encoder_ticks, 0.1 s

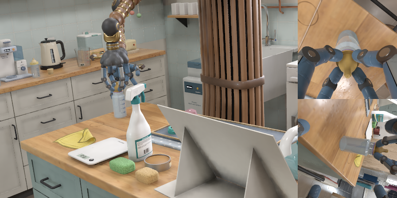R joints 81 74 -143 119 26 7 61, 478 -149 108, 41 81 -42, 77 -5 64, 169, tips 0 -95 179, 95 0 179, 0 94 179, -95 0 179. L joints -71 89 115 103 -83 -66 53, 600 -6 148, 0 0 -100, -6 -100 0, 30, tips 0 25 179, 25 0 179, 0 -25 179, -26 0 179. Torso joints 512. Camera 1559 1820 632, -51 -82 -26, -83 54 -9
2969,2887,424,3407,2340,2128,2744,169,0,-95,179,95,0,179,0,94,179,-95,0,179,1235,3062,3356,3215,1104,1301,2656,30,0,25,179,25,0,179,0,-25,179,-26,0,179,512

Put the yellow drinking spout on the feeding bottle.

2969,2887,424,3407,2340,2128,2744,170,0,-94,179,94,0,179,0,95,179,-95,0,179,1235,3061,3357,3215,1105,1301,2655,33,0,26,179,26,0,179,0,-27,179,-28,0,179,512
